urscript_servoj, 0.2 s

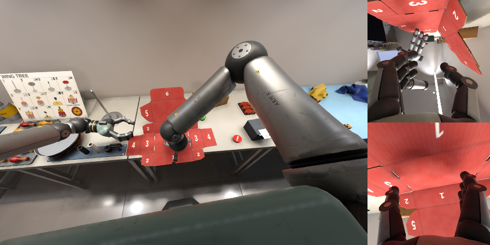R joints 101 1 -128 116 -64 -34 123, 483 -26 52, 52 -2 -86, 14 99 6, 126, tips 0 -76 145, 23 72 148, 0 74 147, -23 74 147. L joints 82 58 -122 81 6 66 -38, 534 208 141, -7 -97 -23, 98 -10 15, 48, tips 0 34 145, 23 -32 147, 0 -32 147, -23 -32 147. Torso joints 742. Base. Head -9 52. Camera 130 -8 662, 61 -9 -79, -15 -99 0
servoj([1.7704, 0.0151, -2.2341, 2.0201, -1.1185, -0.5877, 2.1447]) # right
rq_move(0) # right
set_thumb([0.000, -0.076, 0.145]) # right
set_index([0.023, 0.072, 0.148]) # right
set_middle([0.000, 0.074, 0.147]) # right
set_ring([-0.023, 0.074, 0.147]) # right
servoj([1.4349, 1.0209, -2.1225, 1.4207, 0.1103, 1.1531, -0.6694]) # left
rq_move(158) # left
set_thumb([0.000, 0.034, 0.145]) # left
set_index([0.023, -0.032, 0.147]) # left
set_middle([0.000, -0.032, 0.147]) # left
set_ring([-0.023, -0.032, 0.147]) # left
set_torso([0.742])
set_base([0.000, 0.000, 0.0000])
set_head([-0.1502, 0.9013])

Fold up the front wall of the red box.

servoj([1.8004, 0.1614, -2.2072, 1.9097, -0.9711, -0.2866, 1.7937]) # right
set_index([0.023, 0.073, 0.147]) # right
set_middle([0.000, 0.075, 0.147]) # right
set_ring([-0.023, 0.075, 0.147]) # right
servoj([1.6760, 1.1036, -2.2617, 1.6597, -0.2220, 0.9031, -0.8153]) # left
rq_move(153) # left
set_thumb([0.000, 0.035, 0.145]) # left
set_index([0.023, -0.033, 0.147]) # left
set_ring([-0.023, -0.033, 0.147]) # left
set_torso([0.743])
set_base([0.000, 0.000, 0.0002])
set_head([-0.1477, 0.9016])
